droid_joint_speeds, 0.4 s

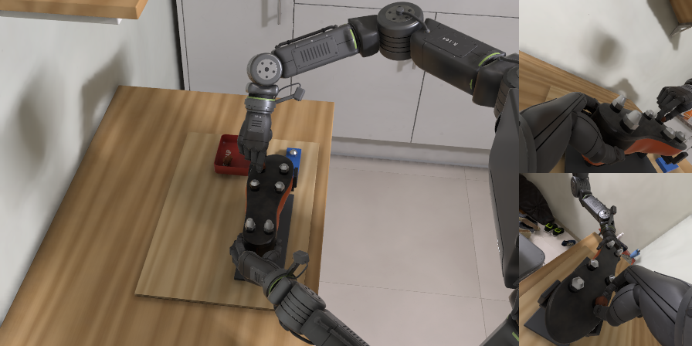R joints 89 50 -100 76 127 -64 -73, 556 -238 151, 1 -2 -100, 5 100 -2, 5, tips 14 28 104, 13 53 105, 6 37 53, -8 35 48, -18 35 43. L joints 18 14 -34 93 61 -29 41, 533 -59 107, -1 -97 -26, -100 0 0, 59, tips 13 -4 105, 17 -77 106, 4 -76 106, -11 -74 102, -23 -73 92. Torso joints 715. Base. Camera 408 816 1118, 10 -72 -68, -99 -14 0

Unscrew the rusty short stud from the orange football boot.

[0.24, -0.31, -0.49, -0.41, 0.40, -0.37, -0.82, 1.00, -0.002, -0.036, 0.016, -0.007, 0.038, 0.016, 0.000, 0.000, 0.000, 0.000, 0.002, 0.001, 0.000, 0.000, 0.000, -0.01, -0.01, 0.01, 0.02, -0.02, -0.02, 0.01, 0.45, 0.000, 0.000, 0.000, 0.000, 0.000, 0.000, 0.000, 0.000, 0.000, 0.000, 0.000, 0.000, 0.000, 0.000, 0.000, -0.004, 0.000, 0.000, 0.000]
